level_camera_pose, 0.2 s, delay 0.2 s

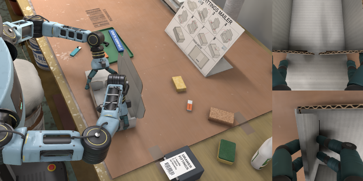R 14 1038 709, 9 96 -25, -32 26 91, 4, tips 19 -16 129, 19 4 125, -19 5 124, -19 -16 129. L -73 1040 946, 19 83 -52, -94 0 -34, 112, tips 19 84 121, 19 -90 117, -19 -72 127, -19 72 128. Base. Camera 1061, 6 75 66, 100 -8 0
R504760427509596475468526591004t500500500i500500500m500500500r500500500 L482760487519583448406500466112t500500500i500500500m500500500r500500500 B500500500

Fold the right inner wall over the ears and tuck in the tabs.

R504754427501600497466503594006i500502499m500502500r500500499 L482759486519583448406500466112t500497501i500504502m500509504r500490504
